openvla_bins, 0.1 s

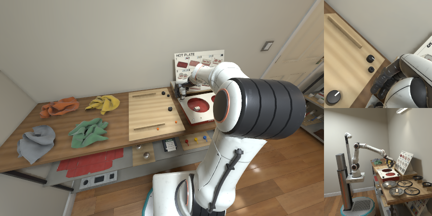R 135 -80 826, 1 70 71, -38 -66 65, 25, tips 22 43 177, 34 89 178, 9 89 178, -14 57 94, -30 55 85. Base. Head -5 45. Camera 621, 0 -71 -71

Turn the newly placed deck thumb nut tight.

129 133 123 128 128 128 46 128 128 128 128 128 128 128 128 128 128 128 128 128 128 128 128 128 128 128 128
